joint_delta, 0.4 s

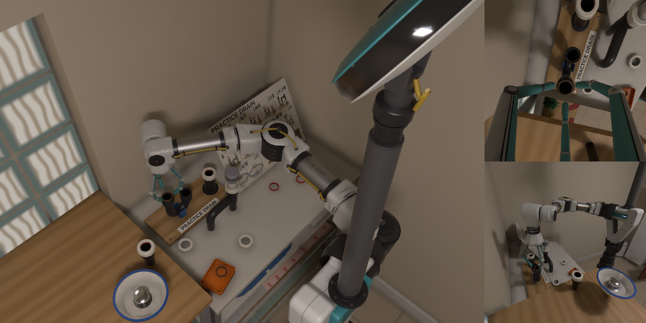R joints 99 12 -94 68 95 -89 -110, 709 -16 196, 0 -1 -100, -97 26 0, 48, tips 0 -30 199, 27 15 200, -27 15 200. Torso joints 312. Base. Camera -142 495 1522, 44 -46 -77, -72 -69 0

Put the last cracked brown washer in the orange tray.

R485500496501490512502509t500495500i504502500m496502500 B500500500
